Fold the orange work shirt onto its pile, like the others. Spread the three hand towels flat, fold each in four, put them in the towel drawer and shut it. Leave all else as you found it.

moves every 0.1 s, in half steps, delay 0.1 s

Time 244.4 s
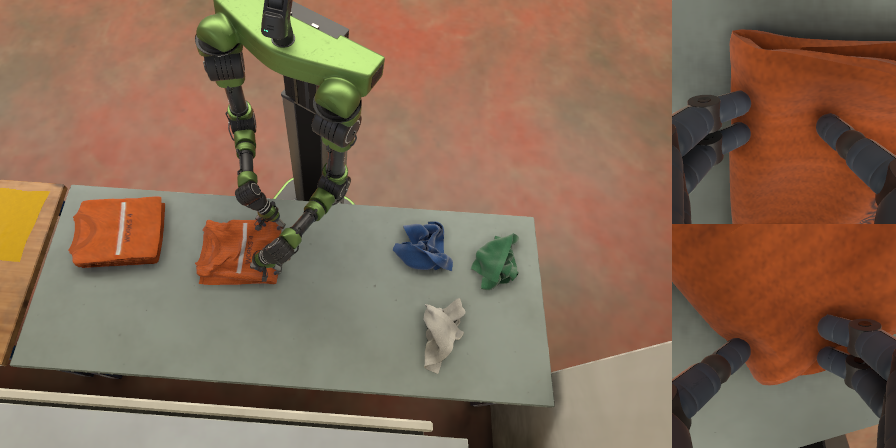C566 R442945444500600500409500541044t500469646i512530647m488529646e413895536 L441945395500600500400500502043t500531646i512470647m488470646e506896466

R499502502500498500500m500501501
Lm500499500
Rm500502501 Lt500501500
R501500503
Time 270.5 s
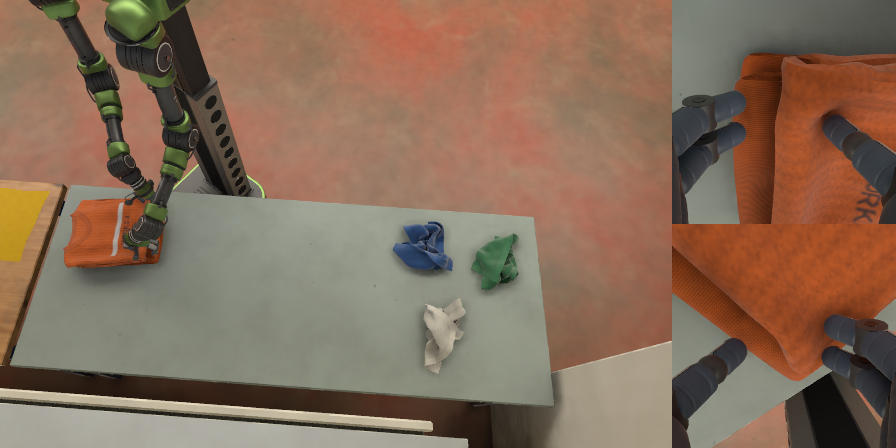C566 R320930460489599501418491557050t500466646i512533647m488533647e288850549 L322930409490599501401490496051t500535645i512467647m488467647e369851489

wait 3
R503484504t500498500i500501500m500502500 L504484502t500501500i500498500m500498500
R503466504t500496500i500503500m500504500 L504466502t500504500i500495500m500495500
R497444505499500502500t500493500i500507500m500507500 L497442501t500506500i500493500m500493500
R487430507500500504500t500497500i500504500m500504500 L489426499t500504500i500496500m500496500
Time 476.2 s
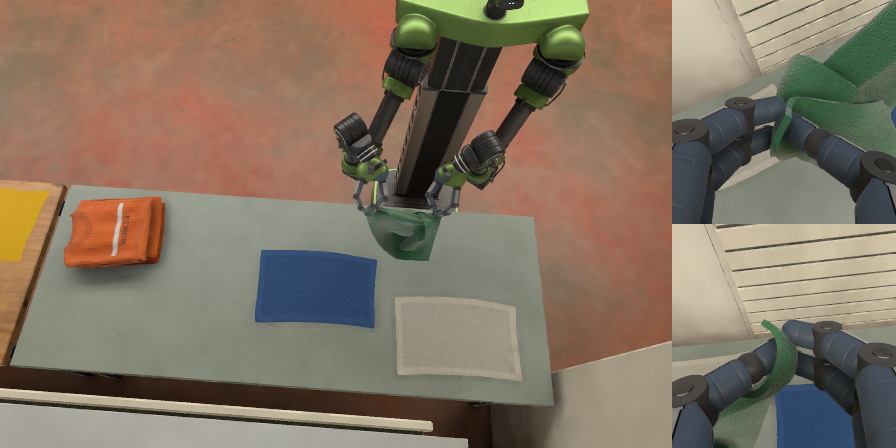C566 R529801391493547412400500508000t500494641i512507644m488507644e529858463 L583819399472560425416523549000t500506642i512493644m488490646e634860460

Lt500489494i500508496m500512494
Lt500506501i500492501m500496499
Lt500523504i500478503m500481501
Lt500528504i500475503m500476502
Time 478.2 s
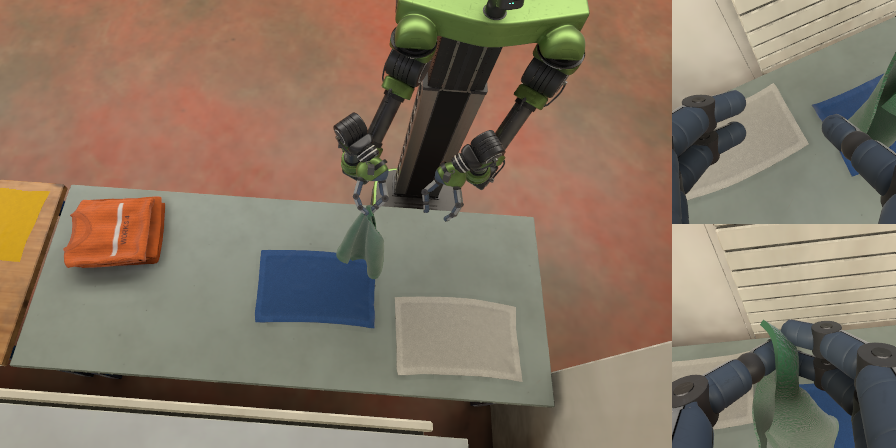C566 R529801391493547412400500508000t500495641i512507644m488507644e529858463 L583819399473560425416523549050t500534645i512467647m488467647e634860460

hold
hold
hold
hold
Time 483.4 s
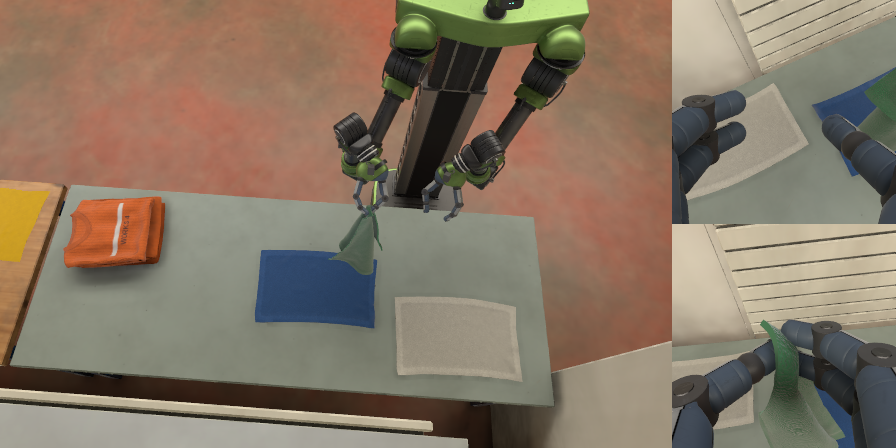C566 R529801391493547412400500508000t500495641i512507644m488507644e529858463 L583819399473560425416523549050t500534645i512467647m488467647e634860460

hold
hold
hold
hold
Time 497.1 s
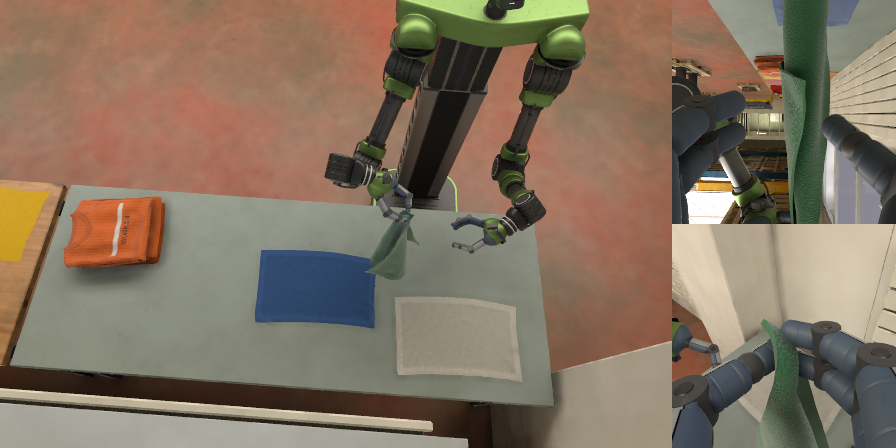C566 R556804389562526426424500436000t500494641i512506644m488507644e532860463 L604851394412547511485494401050t500534645i512467647m488467647e668878473

R502500501 L454502480505530503500t500497500i500503500m500503500
L446504477506534501500t500494499i500505499m500505499
L444504477506536501500t500498500i500502500m500502500
L444502477505536503500t500495499i500504499m500504499
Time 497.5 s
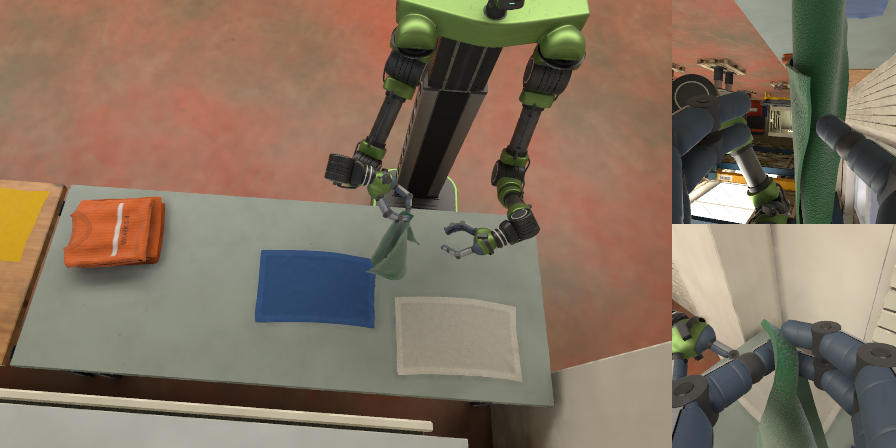C566 R556804389562526426423500436000t500494641i512506644m488507644e532860463 L595852390416545530465498406041t500529645i512471646m488471646e664872462

L448502478505534503500t500500501i500501501m500501501
L455502482504530502500t500498500i500502500m500502500
L466500488504522502500t500502501i500499501m500499501
L481498494502512501500
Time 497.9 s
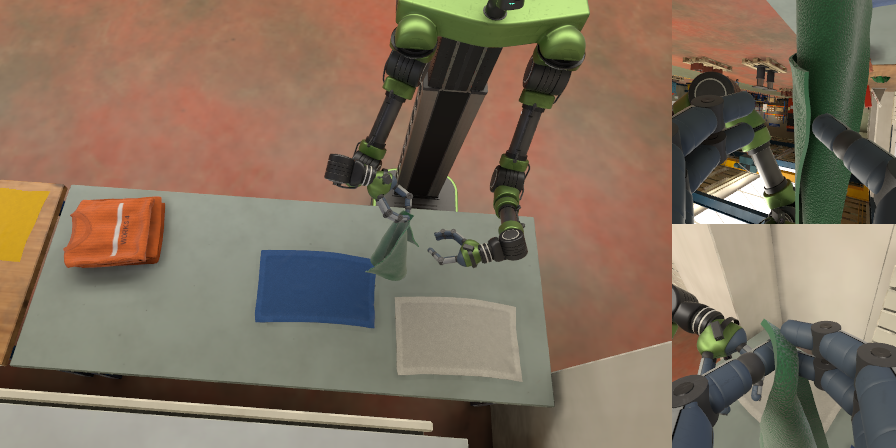C566 R556804389562526426423500436000t500494641i512507644m488507644e532860463 L586853387423543547448500415038t500528645i512473646m488473647e659864452

L494498499m500499500
hold
hold
hold
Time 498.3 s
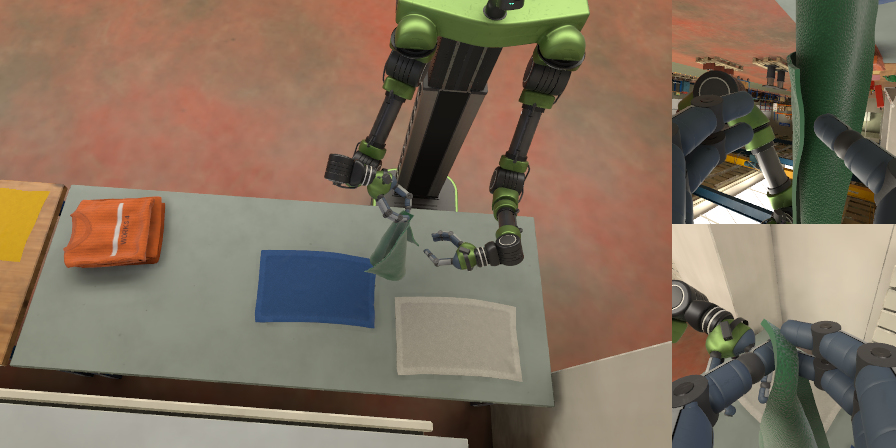C566 R556804389562526426424500436000t500494641i512507644m488507644e532860463 L585853386424542549446500416040t500529646i512472647m488472647e658863451

L494504506i500501500
L484508512t500499500m500501500
L472514519
L464518524
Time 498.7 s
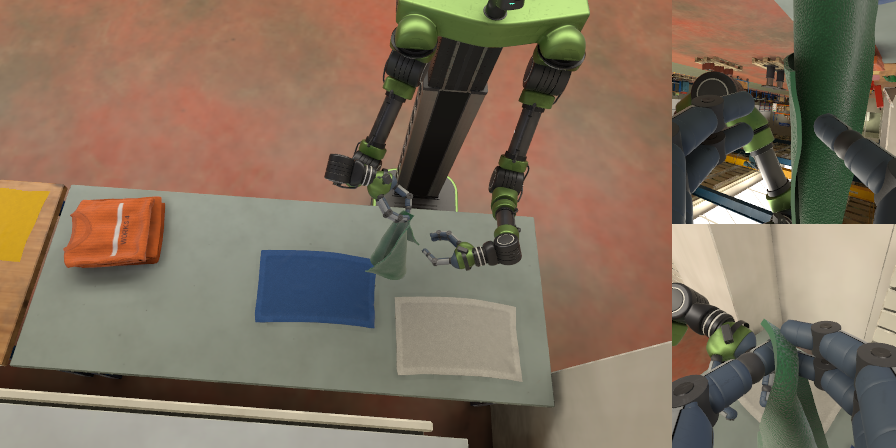C566 R556804389562526426424500436000t500494641i512507644m488507644e532860463 L582854387424542549446500416039t500529646i512473647m488472647e657864452

L459522525t500496499i500504499m500503499
L457522524t500498500i500502500m500502500
L465518522t500496499i500503499m500503499
L473514517t500500501i500500501m500500501
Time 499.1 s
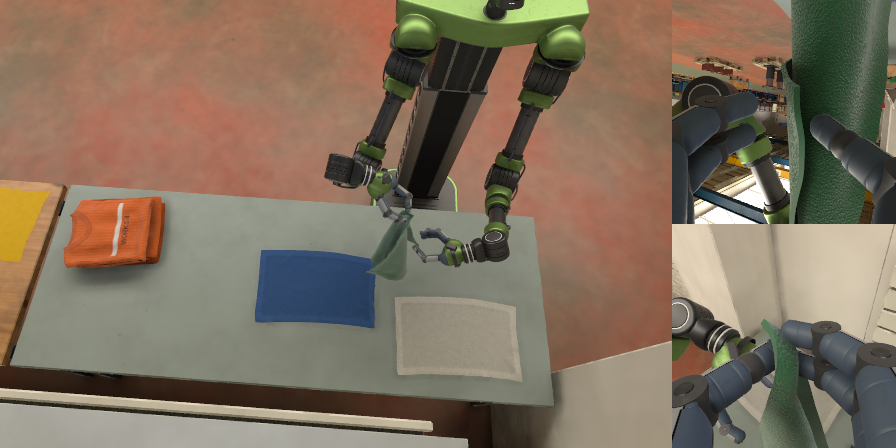C566 R556804389562526426424500436000t500494641i512507644m488507644e532860463 L575858391424542549446500416034t500526645i512475646m488475646e655865455

L487508511t500501500i500499500
L494502506i500499500
hold
hold
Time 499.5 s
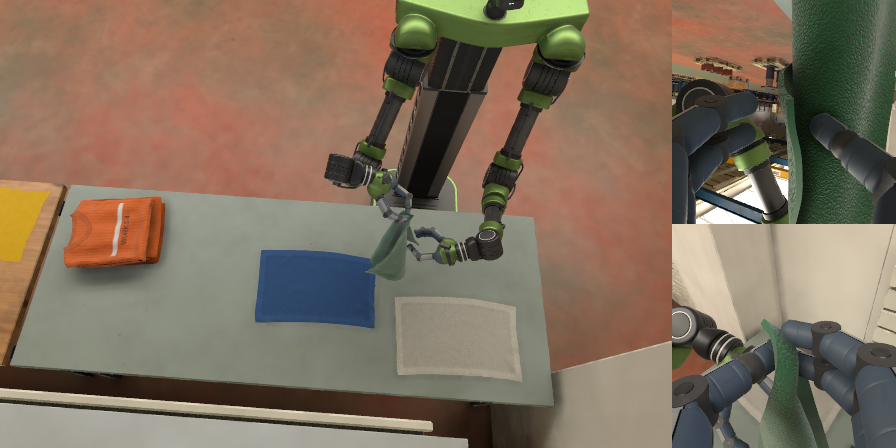C566 R556804389562526426424500436000t500494641i512506644m488507644e532860463 L573859393424542549446500416036t500527645i512474646m488474647e654866456

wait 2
Lt500495500i500504500m500506499
hold
Li500504500
Lt500496500i500504500m500503500
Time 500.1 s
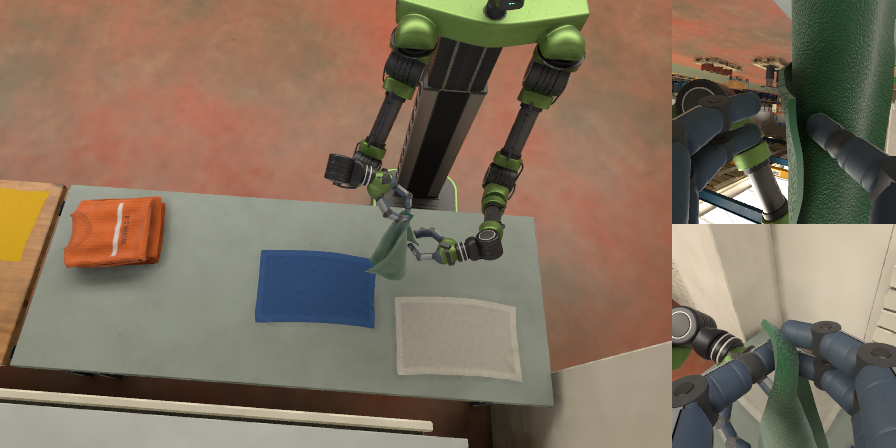C566 R556804389562526426424500436000t500494641i512506644m488507644e532860463 L573859393424542549446500416027t500522645i512478646m488479646e654866456

Lt500495498i500504499m500504499
Lt500498500i500502500m500501500
Lt500495498i500504499m500504499
Lt500501501i500500501m500500501
Lt500497499i500503499m500503499
Lt500501502i500501501m500501501
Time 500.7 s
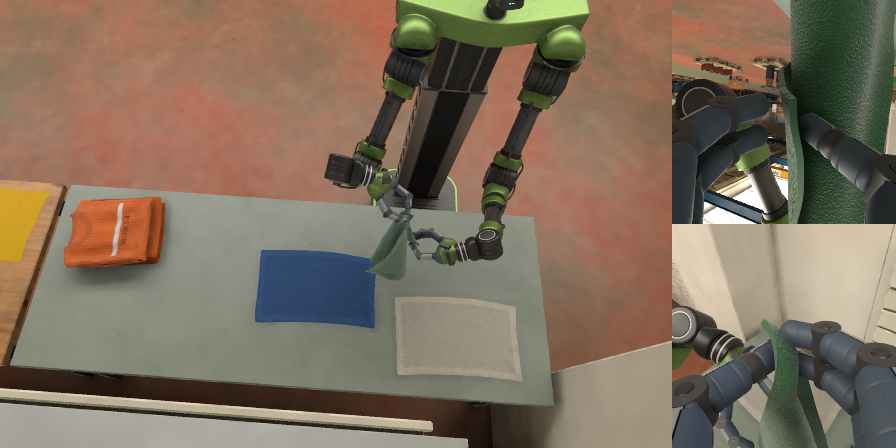C566 R556804389562526426424500436000t500494641i512506644m488507644e532860463 L573859393424542549446500416019t500518644i512482646m488482646e654866456

Lt500498501i500504500m500504500
Lt500498501i500503501m500503501
Lt500496500i500504500m500504500
Lt500495500i500505500m500505500
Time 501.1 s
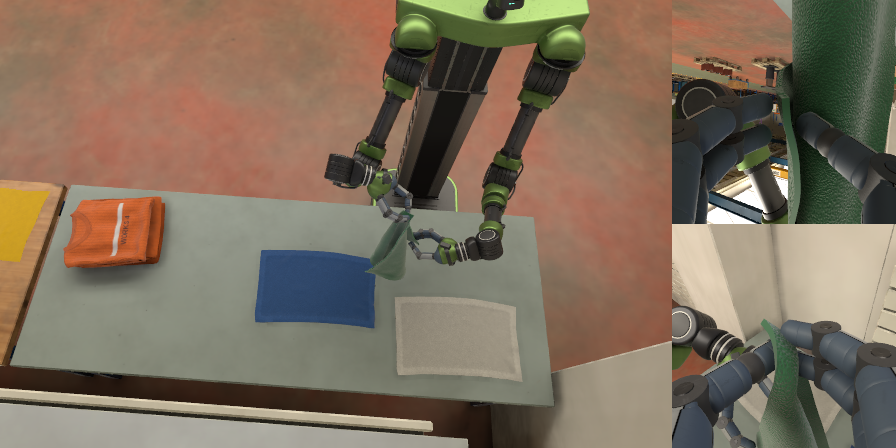C566 R556804389562526426424500436000t500494641i512507644m488507644e532860463 L573859393424542549446500416014t500516645i512485647m488486647e654866456

Lt500495500i500505500m500505500
Lt500495500i500505500m500505500
Lt500495500i500505500m500505500
Lt500495500i500505500m500505500
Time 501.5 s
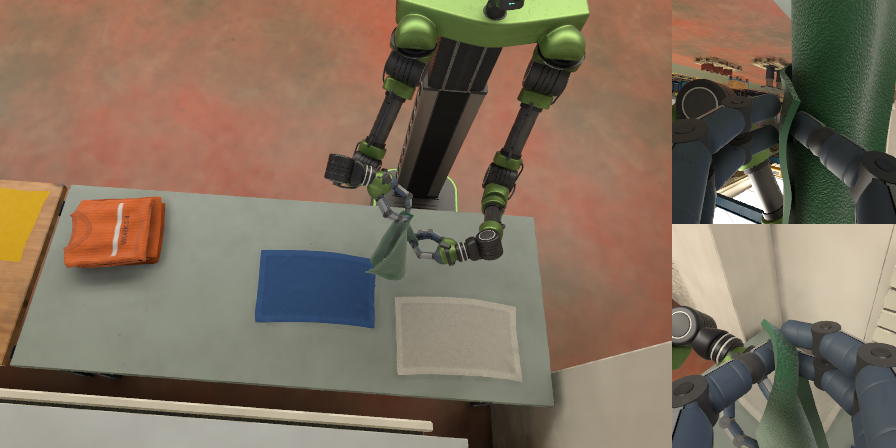C566 R556804389562526426424500436000t500494641i512507644m488507644e532860463 L573859393424542549446500416002t500510646i512491647m488491647e654866456

Lt500495500i500505500m500505500
Lt500494500i500506500m500506500
Lt500498499i500507499m500507499
Li500509499m500508499
Lt500488495i500510496m500509496
Lt500477489i500516492m500515492
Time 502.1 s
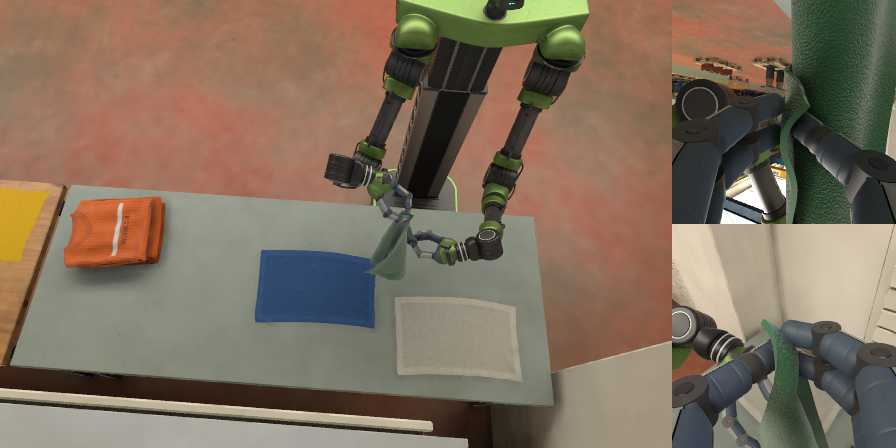C566 R556804389562526426424500436000t500494641i512507644m488507644e532860463 L573859393424542549446500416001t500512647i512493649m488495648e654866456

Lt500468482i500522487m500521487
Lt500468481i500523486m500522487
Lt500469482
Lm500521488
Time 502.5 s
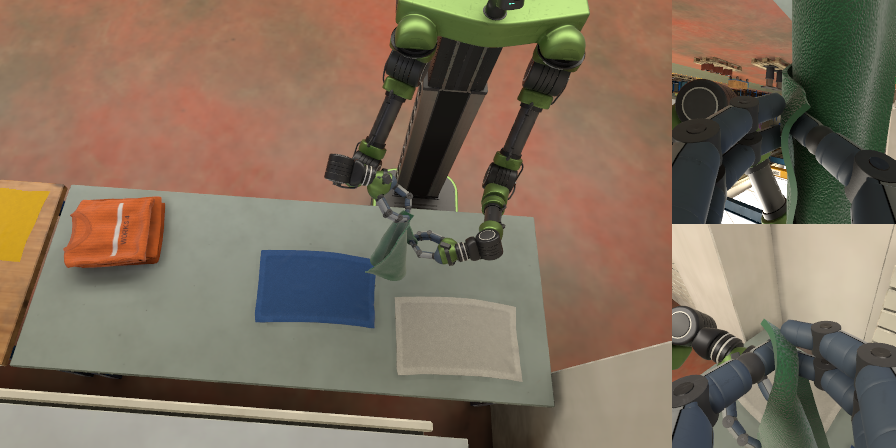C566 R556804389562526426424500436000t500494641i512507644m488507644e532860463 L573859393424542549446500416000t500508646i512494647m488496647e654866456

Li500521489
hold
hold
hold
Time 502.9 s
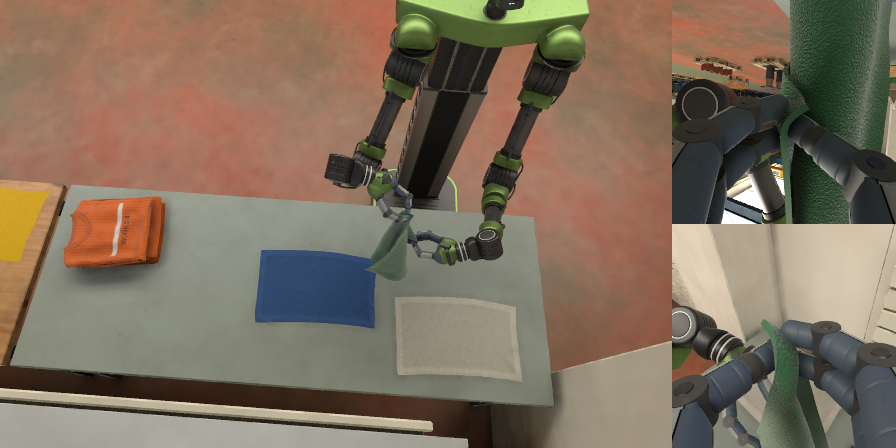C566 R556804389562526426424500436000t500494641i512506644m488507644e532860463 L573859393424542549446500416000t500507646i512495647m488496647e654866456

hold
R507500504503504499500 L512496502496498498500
R511502506507510495500 L523496504494494494500
R514506508512516491500 L537494504491488491500
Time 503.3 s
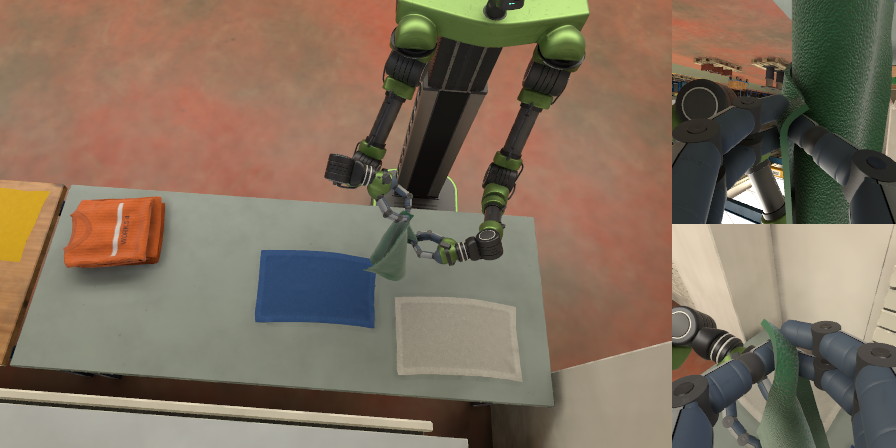C566 R556804389561526426423501437000t500494641i512506644m488507644e533860463 L573859392424543548447500415000t500507646i512495647m488496647e654866457

R518508510514520487500 L545492506489484487500
R519512511517524486500m500485493 L552490505486484483500
R520512509517526486500 L554488505486482483500
R520512509517526486500 L554488505486482483500
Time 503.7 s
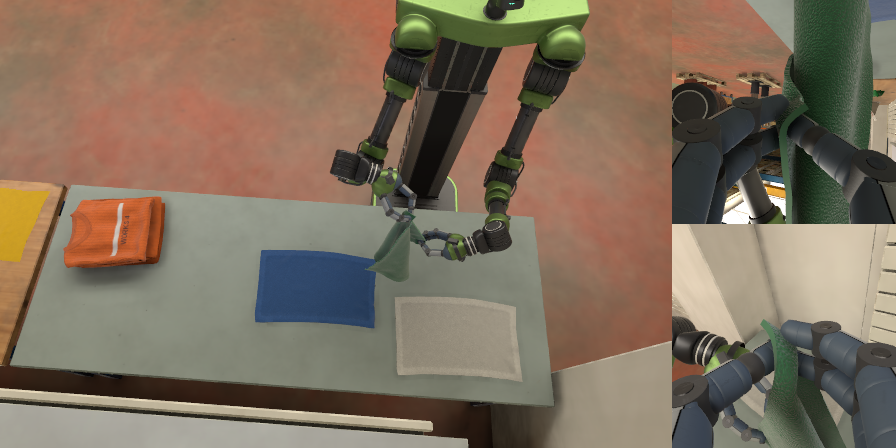C566 R559806390554529421416513448000t500495641i512506644m488507644e537865467 L581858393424553537455498411000t500507646i512495647m488496647e657870460

R520512509517524486500 L554488505486482483500
R519512508517524486500 L554486505486484483500
R519512508518526485500 L554482505486484483500
R520512509518526485500 L554482505486482483500
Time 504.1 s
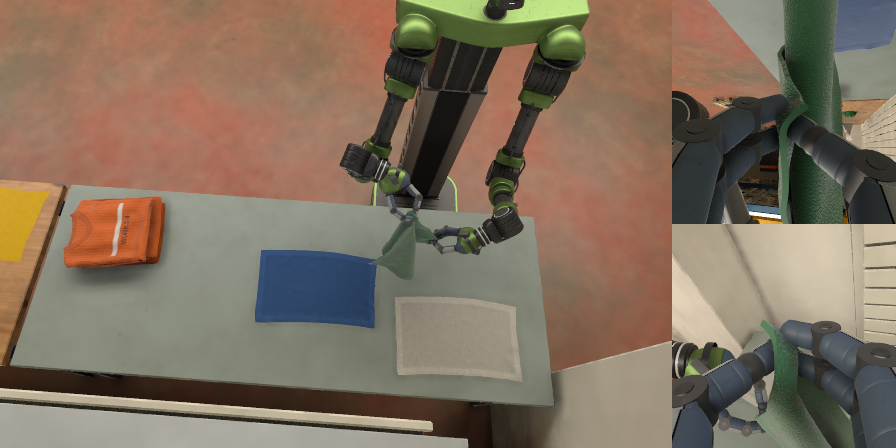C566 R562809391543533416410525463000t500495641i512506644m488508644e541869471 L591856393426563524464494407000t500507646i512495647m488496647e660872463

R519512511518526485500 L555480503486482483500
R519512511517526486500 L554478502485482485500t500473484
R519512508517526486500 L553476504485482485500
R519510508517524486500 L553476504486482483500
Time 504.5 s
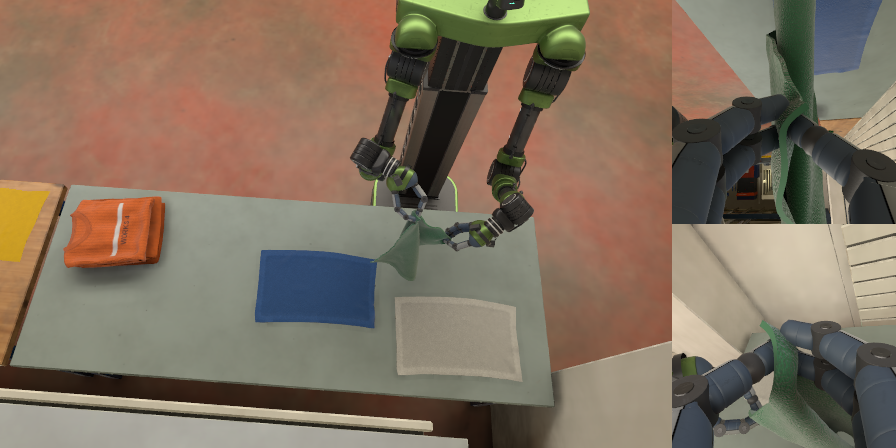C566 R565811392533539414409537482000t500495641i512506644m488508645e546873474 L600853392431572510474488404000t500507646i512495647m488496647e662874465

R519512508518524485500 L553474504486482483500
R519510508518526485500 L551474503485482482500
R519512508518526487500 L548472504485482482500
R519512508518526487500 L548470504486484483500
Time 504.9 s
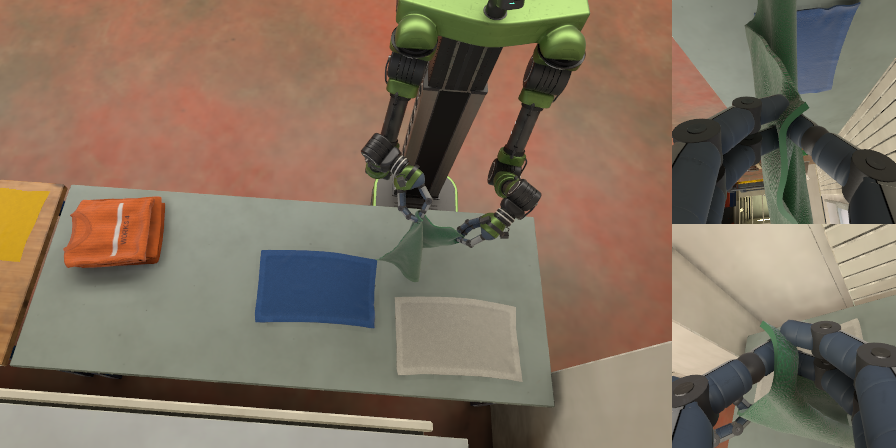C566 R567814393523546414411546501000t500495641i512506644m488508645e551874476 L610849392438579495484482403000t500507645i512495647m488496647e662874466

R519512508517526486500 L546468503486482483500
R519512508518526485500 L546470503486482483500
R519510508518526485500 L544468503486482483500
R518510510518526485500 L541468504486482483500
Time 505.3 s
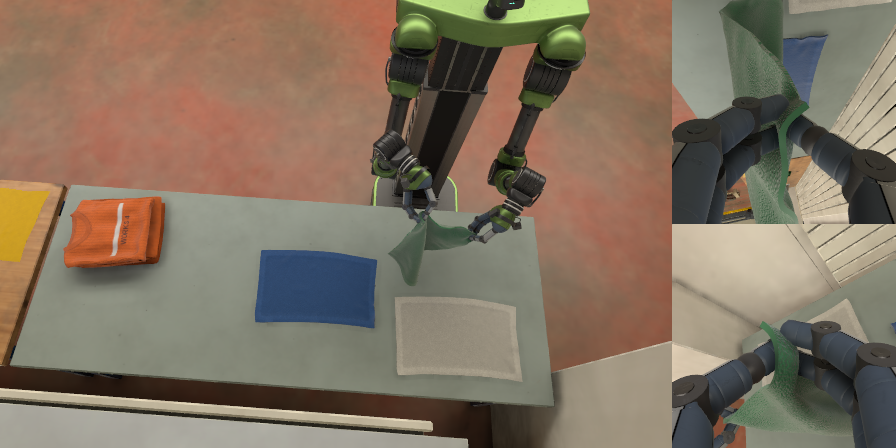C566 R570817394514554417417552520000t500495641i512506644m488508645e556875476 L618844392448583482492474404000t500506645i512495647m488495647e662873465

R517512507517526486500 L539468503486482483500
R517512507517526486500 L537468504485482482500
R517512507518524487500 L535468503485482482500
R519510508519524485500 L534468505486482483500
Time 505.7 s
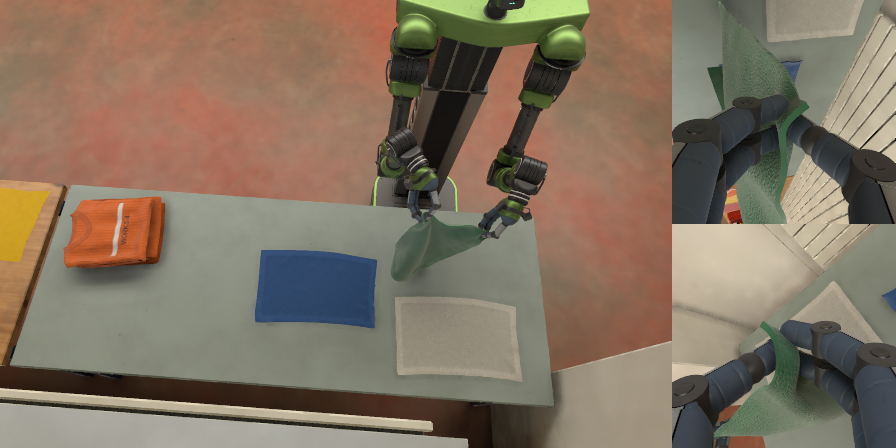C566 R573819395506562422427556538000t500495641i512506644m488508645e560875475 L625838392459586469500466406000t500506645i512495647m488495647e660872464

R517512507519526485500 L532470504486482483500
R517512507517526486500 L530470503486482483500
R517512507517526486500 L529472505486482483500
R517510507517526486500 L529472505486482483500
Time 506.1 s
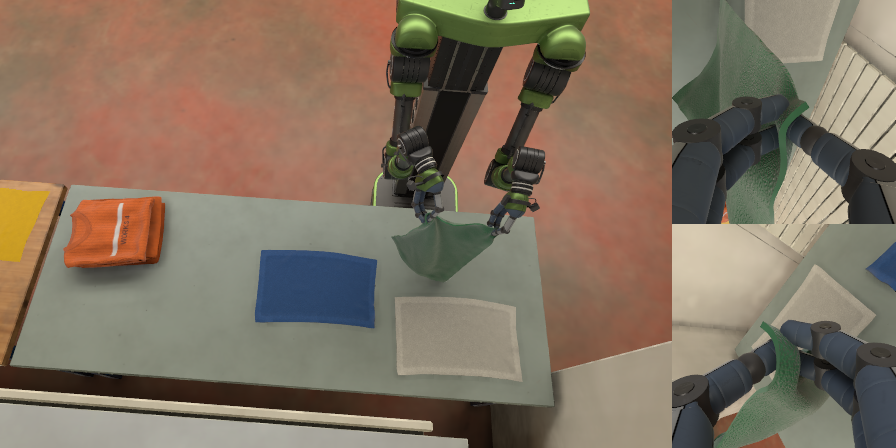C566 R576822395501570429439557555000t500495641i512506644m488508645e566874473 L631833392472586458507458410000t500506645i512495647m488495647e657871463

R517510507518526485500 L527472505486482483500
R517512507518526485500 L525472504485482482500
R517512507517524486500 L523474504486482483500
R515508506515520490500 L520480504487484486500
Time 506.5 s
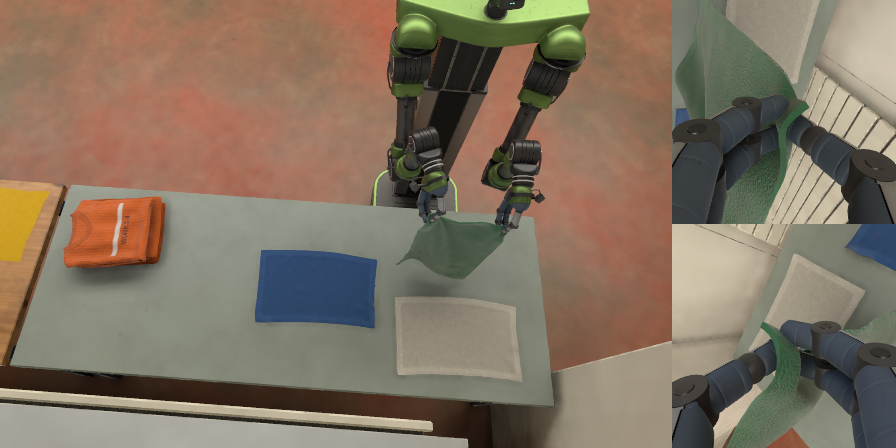C566 R579824396497578437455555570000t500495641i512506644m488508645e570872470 L636828392486584448512449415000t500506645i512495647m488495647e654871464

R511506506511516492500 L514484503490488490500
R506504506507510495500 L509490505
L504494505497498496500
R501498503
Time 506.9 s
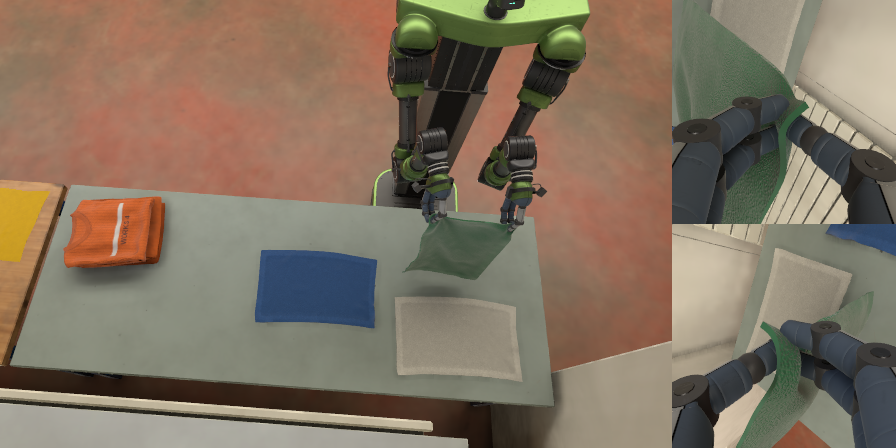C566 R580826397495582443464552577000t500495641i512506644m488508645e573871469 L639826392495582443514444418000t500506645i512495647m488495647e652871465

hold
L499498502
hold
hold
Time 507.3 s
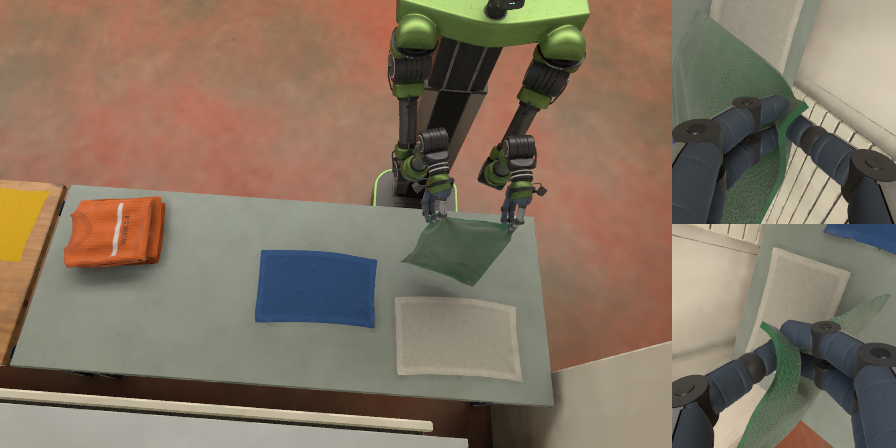C566 R580826397495582443464552577000t500495641i512506644m488508645e573871469 L639826392495582443514444418000t500506645i512495647m488495647e652871465

hold
R498500504 L499498502
hold
hold
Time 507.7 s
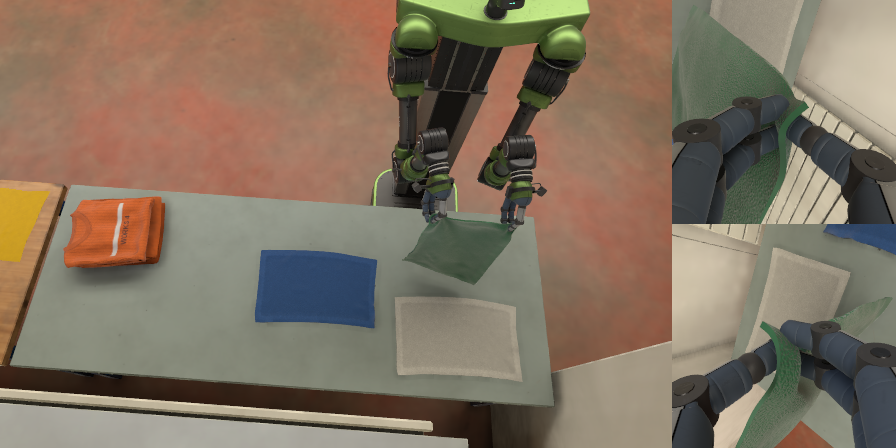C566 R580826397495582443464552577000t500495641i512506644m488508645e573871469 L639826392495582443514444418000t500506645i512495647m488495647e652871464

hold
hold
hold
hold
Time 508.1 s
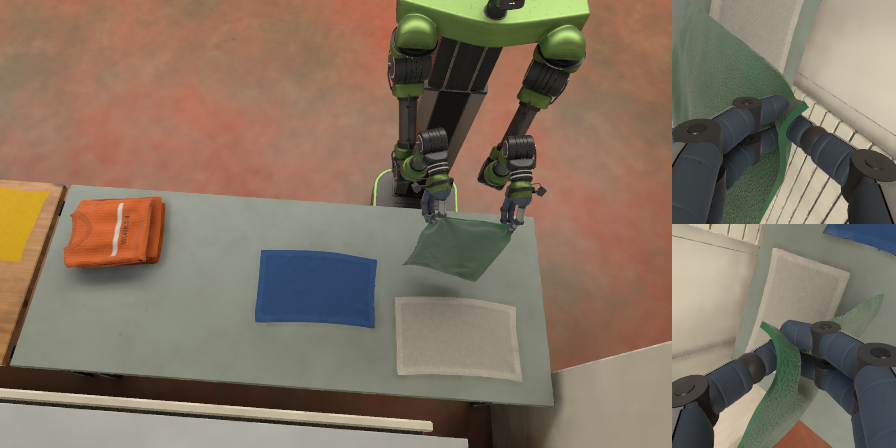C566 R580826397495582443464552577000t500495641i512506644m488508645e573871469 L639826392495582443514444418000t500506645i512495647m488495647e652871464

hold
hold
hold
hold
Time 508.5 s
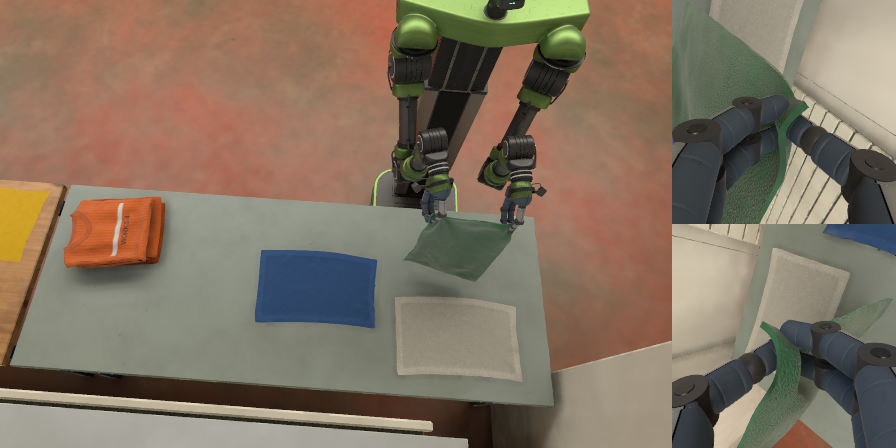C566 R580826397495582443464552577000t500495641i512506644m488508645e573871469 L639826392495582443514444418000t500506645i512495647m488495647e652871464

hold
hold
hold
hold
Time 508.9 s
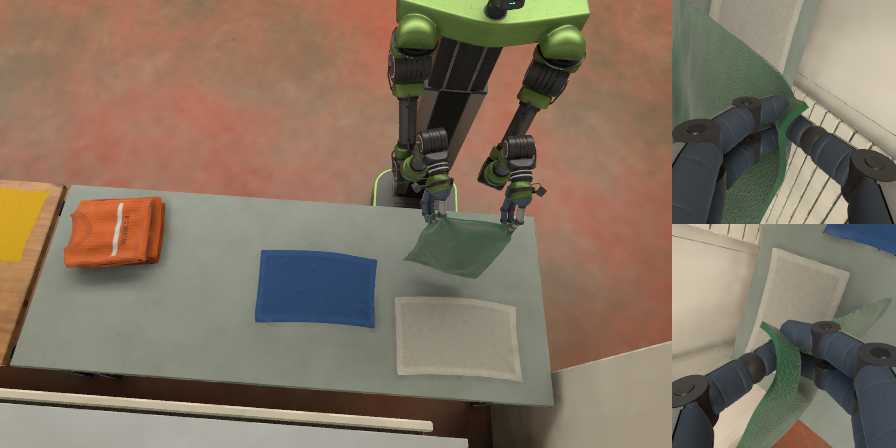C566 R580826397495582443464552577000t500495641i512506644m488508645e573871469 L639826392495582443514444418000t500506645i512495647m488495647e652871464

hold
hold
hold
hold
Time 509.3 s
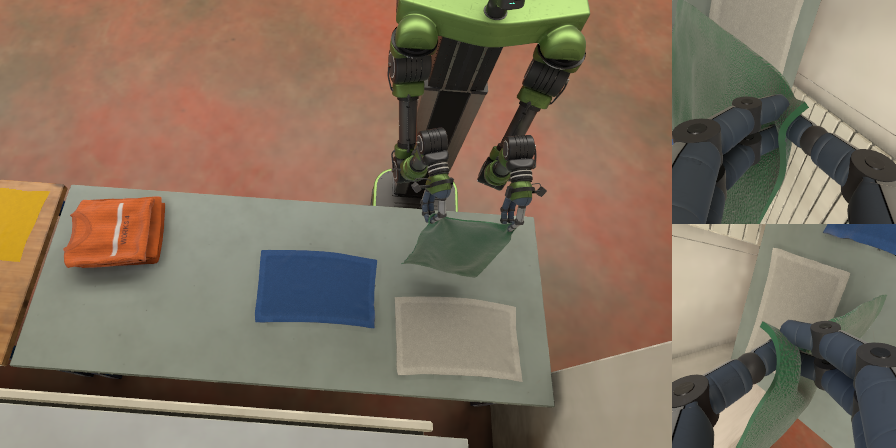C566 R580826397495582443464552577000t500495641i512506644m488508645e573871469 L639826392495582443514444418000t500506645i512495647m488495647e652871464

hold
hold
hold
hold
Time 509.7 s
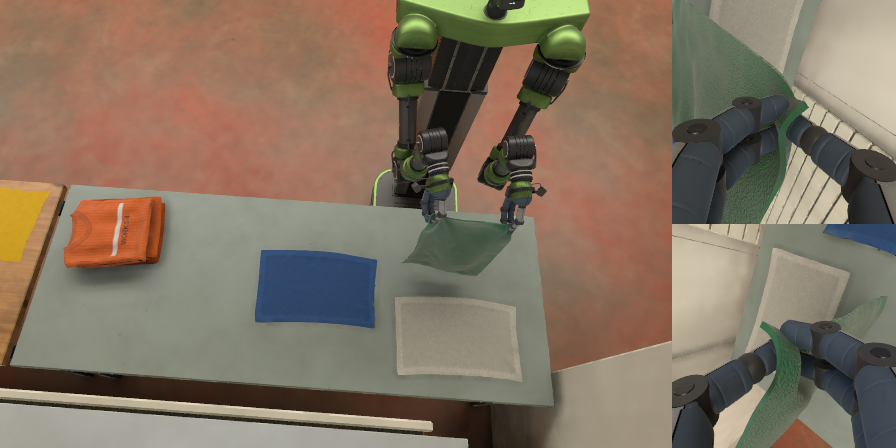C566 R580826397495582443464552577000t500495641i512506644m488508645e573871469 L639826392495582443514444418000t500506645i512495647m488495647e652871464

hold
hold
hold
hold
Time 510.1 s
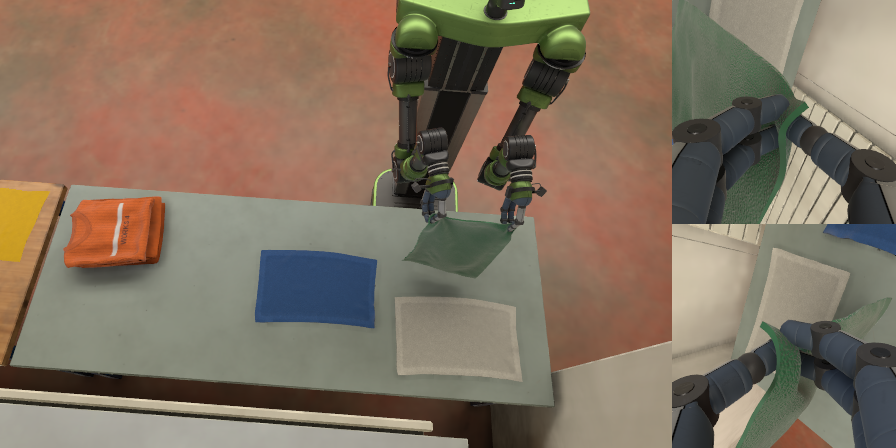C566 R580826397495582443464552577000t500495641i512506644m488508645e573871469 L639826392495582443514444418000t500506645i512495647m488495647e652871464

hold
hold
hold
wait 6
B499497500
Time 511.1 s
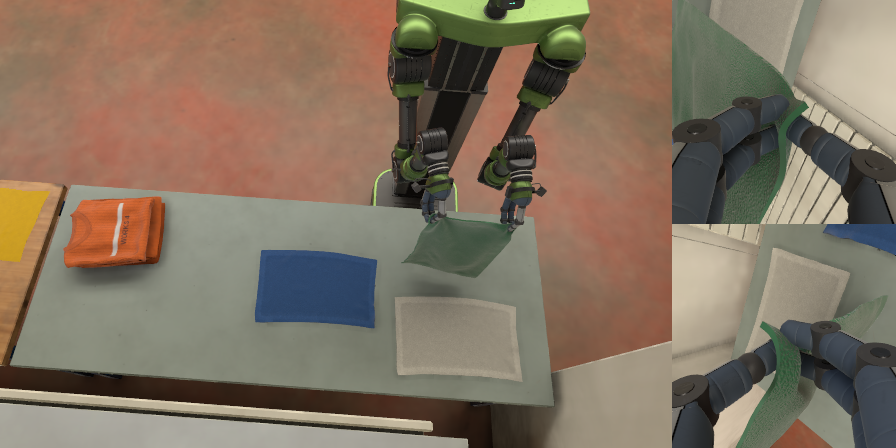C566 R580826397495582443464552577000t500495641i512506644m488508645e573871469 L639826392495582443514444418000t500506645i512495647m488495647e652871464

B499493500
B498488500
B497483500
B496478500
